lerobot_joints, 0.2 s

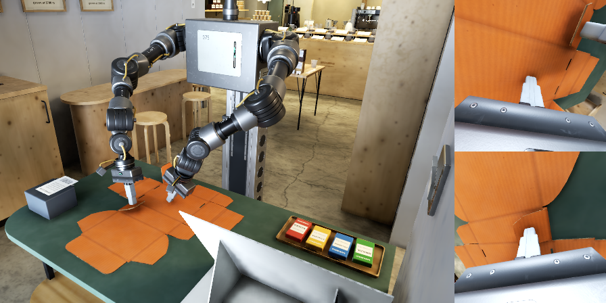R joints 76 -1 -117 47 -44 10 -33, 628 -19 33, 11 27 -96, 1 -96 -27, 0. L joints 72 20 -113 79 -34 3 -32, 521 59 15, 1 -48 -88, 0 -88 48, 0. Torso joints 794. Base. Camera 1262 775 672, -77 -49 -42, -55 84 2
{"right_j1.pos": 75.8, "right_j2.pos": -1.1, "right_j3.pos": -116.7, "right_j4.pos": 47.5, "right_j5.pos": -44.4, "right_j6.pos": 10.2, "right_j7.pos": -33.5, "right_grip.pos": 0, "left_j1.pos": 71.5, "left_j2.pos": 19.6, "left_j3.pos": -113.0, "left_j4.pos": 79.1, "left_j5.pos": -33.7, "left_j6.pos": 3.0, "left_j7.pos": -31.9, "left_grip.pos": 0, "t1.pos": 794.4, "forward.pos": 0.0, "left.pos": 0.0, "turn_left.pos": 0.0}

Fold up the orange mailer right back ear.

{"right_j1.pos": 73.8, "right_j2.pos": -6.6, "right_j3.pos": -119.4, "right_j4.pos": 38.8, "right_j5.pos": -45.4, "right_j6.pos": 12.4, "right_j7.pos": -34.0, "right_grip.pos": 0, "left_j1.pos": 70.7, "left_j2.pos": 18.6, "left_j3.pos": -113.4, "left_j4.pos": 77.1, "left_j5.pos": -33.6, "left_j6.pos": 3.5, "left_j7.pos": -32.4, "left_grip.pos": 0, "t1.pos": 793.6, "forward.pos": 0.0, "left.pos": 0.0, "turn_left.pos": 0.0}
